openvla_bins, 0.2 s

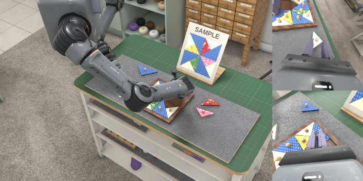R 163 -27 1673, -25 -14 96, 93 -31 20, 11. L -94 -39 1686, 46 88 -13, -87 40 -30, 30. Base. Camera 1217, -9 -71 -70

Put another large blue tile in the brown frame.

128 128 128 128 128 128 64 128 128 128 128 128 128 81 128 128 128
